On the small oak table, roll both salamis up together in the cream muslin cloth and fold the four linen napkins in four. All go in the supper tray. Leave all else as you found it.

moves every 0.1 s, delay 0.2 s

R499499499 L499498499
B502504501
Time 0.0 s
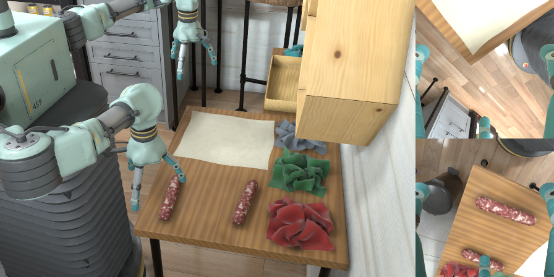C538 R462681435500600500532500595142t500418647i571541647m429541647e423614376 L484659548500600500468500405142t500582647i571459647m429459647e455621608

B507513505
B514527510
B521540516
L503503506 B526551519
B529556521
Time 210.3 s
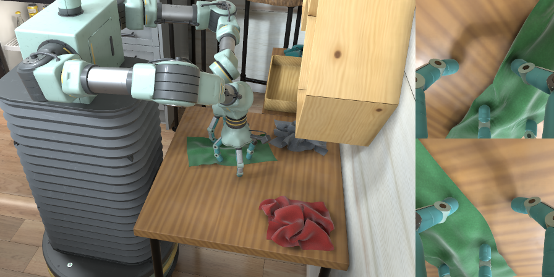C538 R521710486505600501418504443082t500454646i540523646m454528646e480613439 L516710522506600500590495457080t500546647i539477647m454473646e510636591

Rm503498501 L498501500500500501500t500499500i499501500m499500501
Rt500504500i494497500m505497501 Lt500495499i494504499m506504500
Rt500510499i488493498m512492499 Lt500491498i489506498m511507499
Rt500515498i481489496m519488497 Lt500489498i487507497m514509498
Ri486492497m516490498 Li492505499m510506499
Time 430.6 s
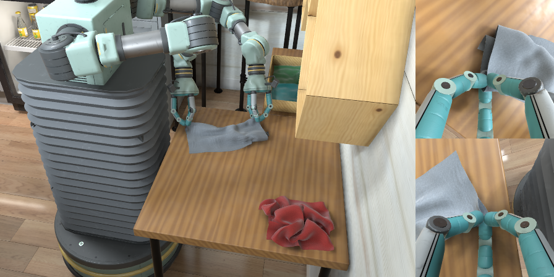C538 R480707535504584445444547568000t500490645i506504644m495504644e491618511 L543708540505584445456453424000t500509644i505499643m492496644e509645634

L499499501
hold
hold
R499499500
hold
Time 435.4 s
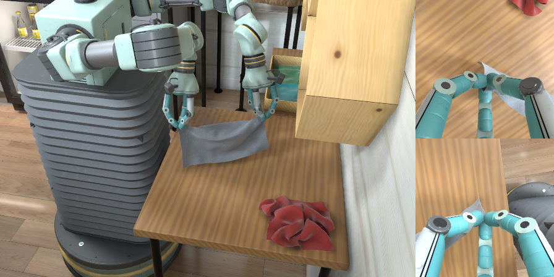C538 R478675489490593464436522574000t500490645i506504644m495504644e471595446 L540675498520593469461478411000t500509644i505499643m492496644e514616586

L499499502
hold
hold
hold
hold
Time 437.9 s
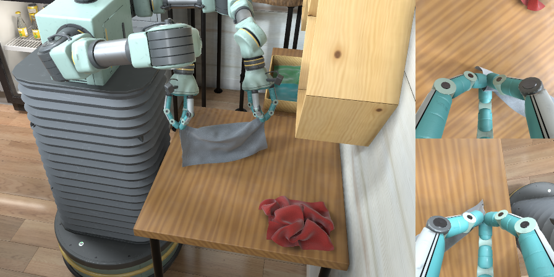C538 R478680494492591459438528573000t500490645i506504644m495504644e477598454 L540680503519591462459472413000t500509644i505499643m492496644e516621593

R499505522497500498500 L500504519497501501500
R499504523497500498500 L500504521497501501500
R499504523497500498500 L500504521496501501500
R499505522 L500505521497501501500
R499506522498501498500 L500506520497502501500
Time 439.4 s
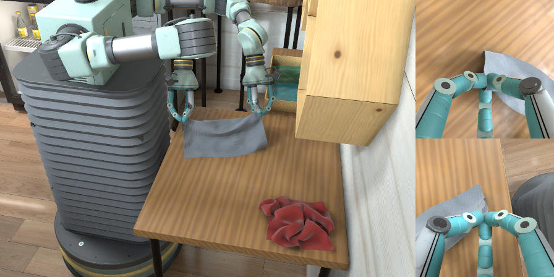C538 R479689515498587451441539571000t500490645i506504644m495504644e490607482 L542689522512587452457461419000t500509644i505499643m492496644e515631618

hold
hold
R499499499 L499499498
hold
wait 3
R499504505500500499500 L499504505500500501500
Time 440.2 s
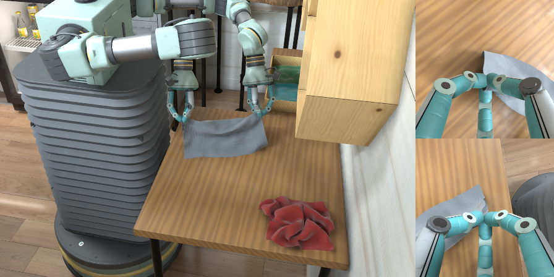C538 R479689515498587451441539571000t500490645i506504644m495504644e490607482 L542689522512587452457461419000t500509644i505499643m492496644e515632617

R499509511499500498500 L499509510499501501500
R499514516 L499514515498501502500
R499515518498500497500 L499515516498502502500
R499515518 L500514516498502502500
R499515517499500497500 L499514515498502502500
R499514516499500498500 L500513515
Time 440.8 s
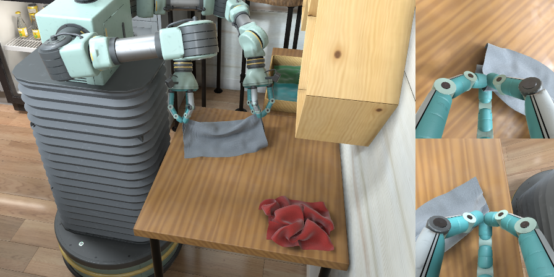C538 R479693520500586449442541570000t500490645i506504644m495504644e491610488 L542694526510586450457459420000t500509644i505499643m492496644e514635621

R499513516499500498500 L499513515498501501500
R499512516498500498500 L499512514498501501500
R499512515 L499512515498501501500
R499512515498500498500 L499512514498501501500
R499512514 L500512514498500501500
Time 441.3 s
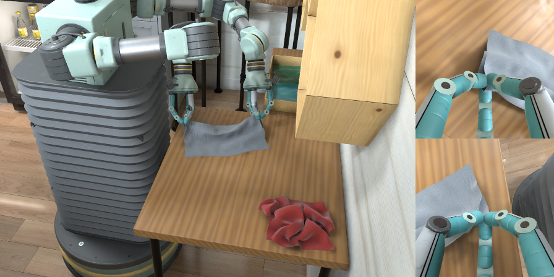C538 R479699527502585447443544569000t500490645i506504644m495504644e492616497 L542699532507585448456456422000t500509644i505499643m492496644e512639627

R499512514498500498500 L500512513498500501500
R499512514 L499512514498500501500
R499512514498500499500 L499511514
R499511514 L499511513498501500500
R499511514498500499500 L499511513498501500500
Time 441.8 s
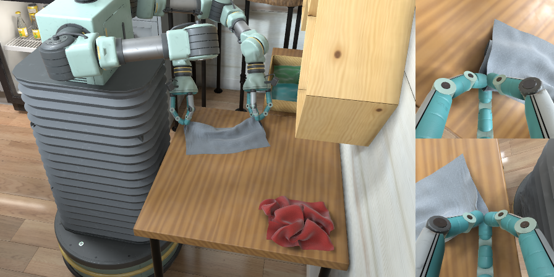C538 R480704532504584445444547568000t500490645i506504644m495504644e492620506 L542704538505584446456453423000t500509644i505499643m492496644e510643633

R499510512 L500510512498500500500
R499507509 L499506508498500500500
hold
L499500501
hold
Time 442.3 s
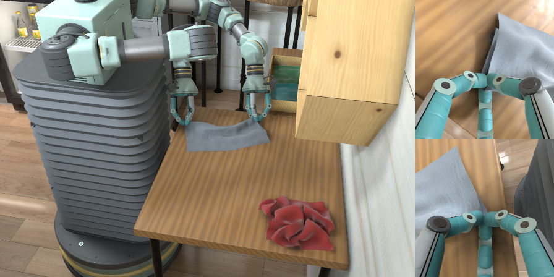C538 R480709538504582443444549567000t500490645i506504644m495504644e492624513 L542709543505582443456450425000t500509644i505499643m492496644e507647637

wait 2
L499498500
R499498500499500500500i489493493m511493493 L499497501
R499497501t500507497i493495496m507495496 L499496501t500495498i494501497m509505495
R498496502t500499500i502501500m497500500 L499496502t500503501i503496502m501500500
R498496503t500494501i508504502m491504502 L499496503t500507502i509493504m495496502
R497496504t500494501i508505502m490504502 L499496504t500509502i511491504m493495502
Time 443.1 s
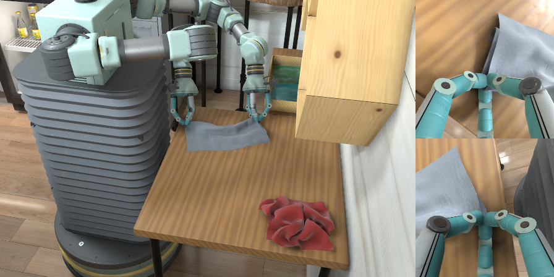C538 R480709538504582443444550567000t500489645i506504644m495504644e491624514 L543709544505582443456450425000t500509644i505499643m491496644e507647638

R496496505t500491501i510506502m489506502 L500495505t500509502i512491503m490495502
R496496506t500496501i505503501m494503501 L500495506t500505501i506496501m494497501
R495496506t500494500i506503500m494504500 L501495507t500505500i505497500m495497500
R495495506 L501495507m497498500
R495495506t500495500i505503500m495503500 L501495507t500505500i504498500m496497500
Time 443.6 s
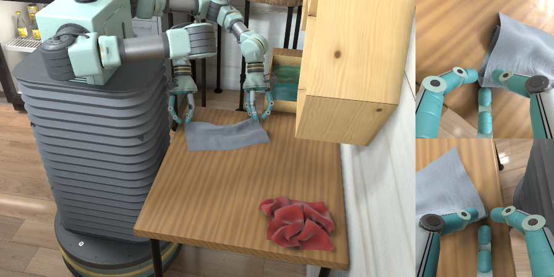C538 R479708540504582443444550566022t500481646i516509647m484509646e491624516 L543708546505582443456450425023t500520647i517490647m483490647e506646640

R496494505 L501494506
R497492503501498500500t500495500i504503500m496502500 L500491506501499500500t500504500i504498500m496498500
R497488500502497500500i504502500m497502500 L499488507502497500500t500503500i503498500
R497484497504494500500t500496500i504502500m496502500 L499484509504494500500t500504500i504498500m496498500
R498482494505493501500t500496500i504502500m496502500 L498482511505492501500t500504500i503498500
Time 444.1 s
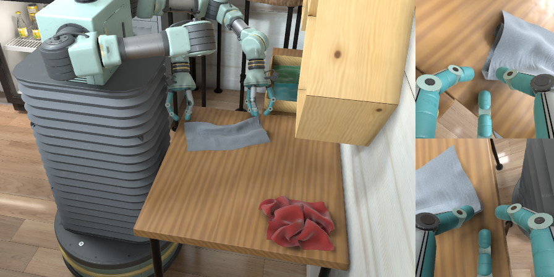C538 R478706543505582443444550566034t500475647i521512646m478512646e491623518 L544706549505582443456450425034t500525647i521488647m479487647e506645642

R499482491506491501500i503502500m497502500 L497481512506491501500t500504500i503498500m496498500
R500484489506491501500 L496483512506491501500
R500489491505493501500t500499500 L497488509505493501500
hold
R499497498501498500500
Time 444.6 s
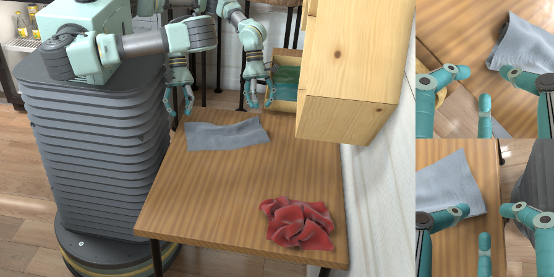C538 R477700541509585449437545564045t500470646i526515646m474515646e491617512 L544700553510585449464455418045t500531647i526485647m474485647e505639645

hold
hold
hold
R500498494501496500500t500498500i502501500m498501500 L497497502501496500500t500501500i502499500m499499500
R503497488503492501500t500497500i503502500m497502500 L495496506503492501500t500503500i503498500m498498500
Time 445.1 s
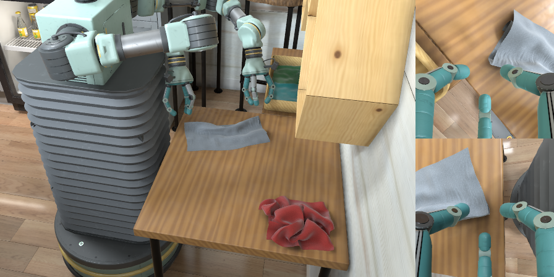C538 R478699540511587452435543562046t500469647i527516646m473515646e491615510 L544699555511587451468457416046t500531647i526485647m473485647e505638645

R505495481505488502500 L492495509505487501500
R508495477506485502500t500497500i503502500m497502500 L490495508506485502500t500503500i503498500m497498500
R510495473506483502500i502501500m498501500 L488495506506483502500t500502500i502499500
R512496472505482502500t500497500i502501500m498501500 L486495505506482502500t500503500i503499500m497499500
R515496471505481503500m498501500 L484496504505481503500i502499500
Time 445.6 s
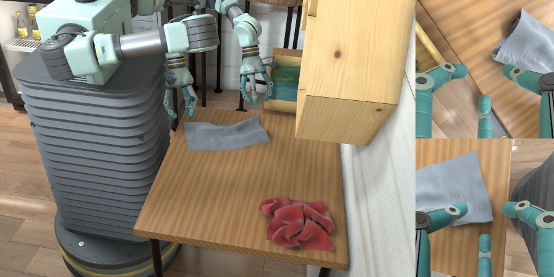C538 R479698535515589457427540556052t500466647i530517647m471517646e492613503 L542698557515589457478460411052t500534647i529483647m471483647e505636646

R516496471505480503500t500497500i502501500m498501500 L483496502505480503500t500503500i502499500m498499500
R517496471505479504500m498501500 L481496500505479504500
R518496471505479504500t500498500i502501500m498501500 L480496498505479504500t500502500i502499500m498499500
R519497473505479504500i502501500 L480497496505479504500
R519498475505480504500t500498500i502501500m498501500 L480497495505480504500t500502500i502499500m498499500
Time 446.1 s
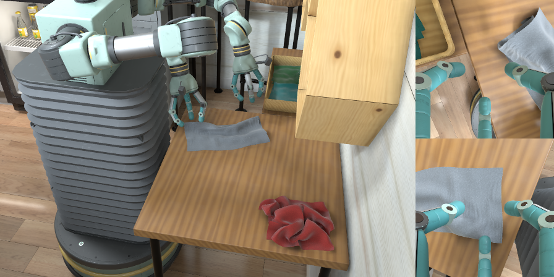C538 R486697524522593469413533537059t500462647i532519647m468519647e490607484 L536697560522592468505467406059t500538647i532481647m468481647e506634645

R519498478505480504500 L481498494505480504500
R519498480504481504500t500498500i502501500m498501500 L481498494505481505500t500502500i502499500m498499500
R518498482504482504500 L482499493504482505500
R518499484503483505500t500498500i502501500m498501500 L482499492504483506500t500502500i502499500m498499500
R517500485503483505500 L483500491503483505500
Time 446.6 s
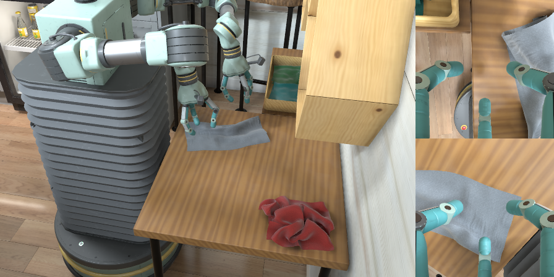C538 R494696515523596482404525512064t500460647i534520647m466520647e484604465 L529696558523595481533474409063t500540647i534480647m466480647e509632638

R517501487503483505500t500498500i502501500m498501500 L484500491503483505500t500502500i502499500m498499500
R516502488503483505500 L484502490502483505500
R515502490502484505500 L485502490502484506500
R511501493502489504500 L489502492
R505500497501494502500 L493500496501494503500
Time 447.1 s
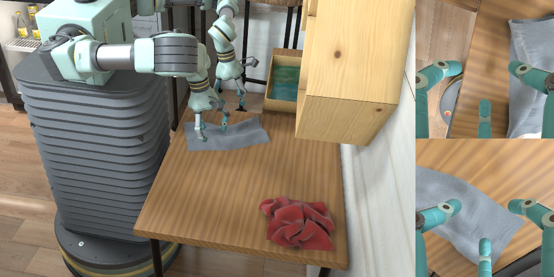C538 R501697509519598491402518490068t500458647i536521647m464521646e479604454 L522697555520598491556481419068t500542647i536479647m464479647e512632630

L497499499
hold
hold
hold
R503501500500495502500 L495501495500495501500
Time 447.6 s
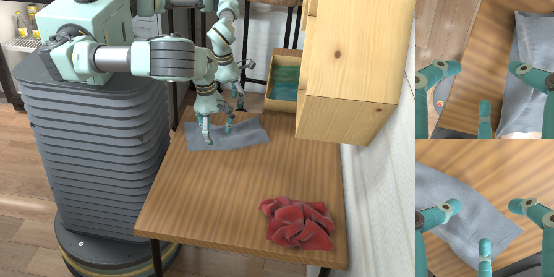C538 R504697507516599495403515480069t500458647i537521647m463521646e478605451 L519698554516599494565485425069t500543647i537479647m463479647e513633626

R508504499500489504500t500499500i501501500m499501500 L491504490500489503500t500501500i501499500m499499500
R511506499500485505500 L487506485501485505500
R512507499500483506500t500498500i502501500m498501500 L486506484501483506500t500502500i502499500m498499500
R512507499501483506500 L486506484501483506500
R512507499501483506500 L485507485500483506500
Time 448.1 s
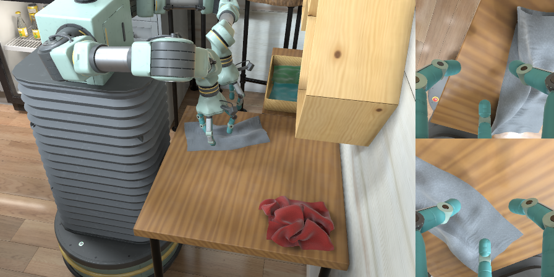C538 R506699507514599496405512471070t500457647i537522647m463522646e478605452 L517699551514599496572487431070t500543647i537479647m463478647e514634623

R512506500501483506500t500499500 L486507485500483506500
R512506500500483506500t500499500i501501500m499501500 L486507484500483506500t500501500i501499500m499499500
R512506500500483506500 L486507484500483506500
R512507500500484506500t500499500 L487507485500484506500
R508509500501489504500 L490509490500489505500
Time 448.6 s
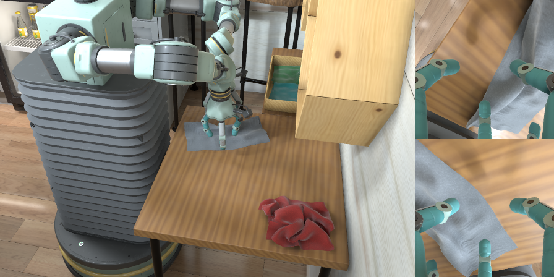C538 R511702507505600499414504449073t500455646i538522647m462522646e479608453 L511702545506600499587495451073t500545647i539478647m462478647e515640615

R504511500 L494511495
R500513500 L497513499
R499513500 L498513500
R499511500 L499510500
R499507500 L499507500
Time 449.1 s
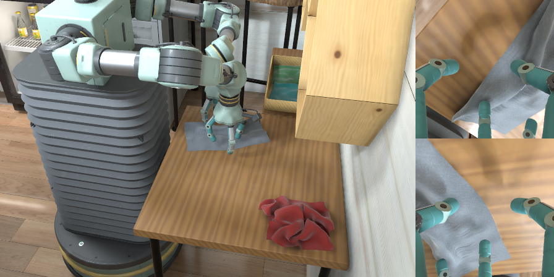C538 R514706507500600500422500437075t500455646i539523646m461523646e481612455 L508706541500600500593500464074t500545647i539477647m461477647e514645611

R500504500 L500505500
R499503500 L499504500
R499503500 L499503500
R499503500 L499503500
R499502500
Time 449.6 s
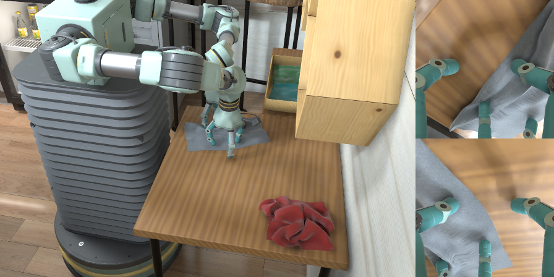C538 R514710507500600501422500438075t500455646i539523646m461523646e482614455 L508710541500600500593500464074t500545647i539477647m461477647e514647611

hold
Lm499500500
Rm499500501
hold
Ri501500500 Lm499500500
Li501500500
hold
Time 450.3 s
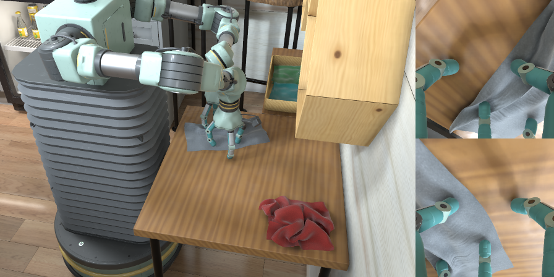C538 R514710507500600501422500438075t500455646i539523646m461523646e482615455 L508711541500600500593500464074t500545647i539477646m461477646e514648611

Rt500503500i497498500m503498500 Lt500497500i497502500m503502500
R499501501t500508499i490494499m510494499 Lt500492499i490506499m510506499
Rt500514497i483490496m517490496 L500501499t500486498i483510497m517510497
R499501502t500515497i482489495m518489495 Lt500485497i482511496m518511496
R498501502t500513498i485491496m516491496 L499501498t500486497i485509496m516509496
Ri493496499m507496499 Lt500491499i492504499m508505499
R498499502t500503500i498499501m502499501 L498499498t500497500i498501500m502501500
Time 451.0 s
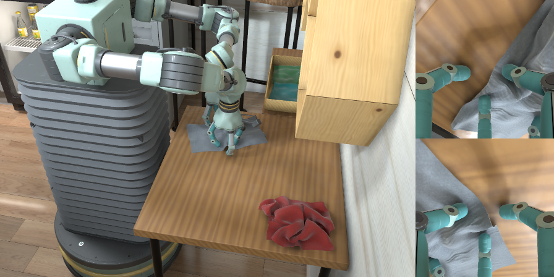C538 R514711507500600501422500438041t500469644i523513643m477513643e482615455 L508711541500600500593500464040t500531644i523487644m477487643e514648610

R498498502t500496502i506503503m495503503 Lt500504502i505497503m494497503
R499498502t500493503i509505504m491505504 L500499499t500507502i510495503m490494503
R499499502t500492503i510506504m490506504 L500499499t500508503i511494504m490494504
R499499502t500496502i505503502m495503502 L500499498t500505503i505497502m494497503
R499500502t500498501m497502501 L500500498t500503502i503498501m496498502
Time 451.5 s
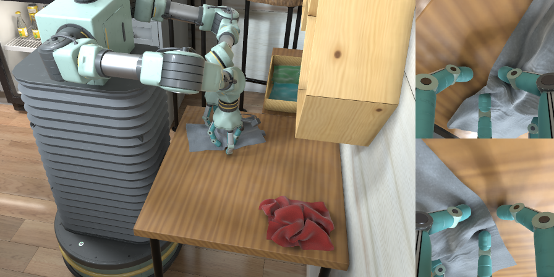C538 R514711508500600501422500438041t500470645i524514645m476514645e482615456 L508711540500600500593500464040t500529645i524486645m476486645e514648610

R499501502t500499501i502501501m497501501 Lm496498502
Rm497501501 Lt500502501
Rt500499501i502501501
hold
Lt500502501m496499501
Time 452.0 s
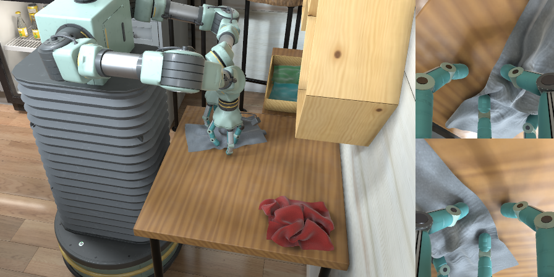C538 R514710508500600500422500438048t500468647i527516647m473516646e483615456 L508711539500600500593500464047t500532647i528484647m474484646e514648609

hold
Rm498501501
Rt500499500 Lm496499501
hold
Rt500496500i504501500m495502501 Lt500505500i502499500m494498501
R499501499 Lt500506500m494497501
Rt500495500i506502500m493503501 L499501501t500507500i503499500m493497501
R499501498t500494500i506503500m492504501 L499501502t500507500i503498500m491496501
R499501498t500494500i507504500m491505501 Lt500508500i504498500m490495501
Rt500494499i507504500m490506500 L498501503t500507500i504498500m490494501
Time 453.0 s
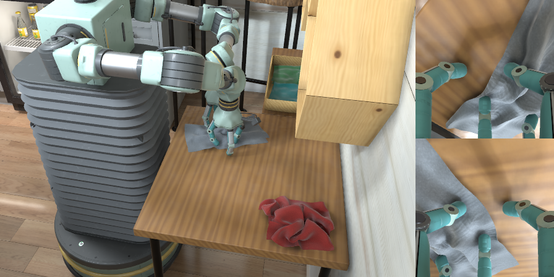C538 R514710508500600501422500438053t500465647i530517647m471517647e483615456 L508711539500600499593500464054t500536647i530483647m470483646e514648609

R498501498t500497500i507504500m490506500 Lt500507500i504497500m489493500
R498501497t500498500i506504500m491506500 L498501503t500506500i504498500
Rt500497500i508505500m491506500 Lt500503500i506496500m490493500
R499500497m493505500 Li506496500m492494500
L498500502i506496500m494495500
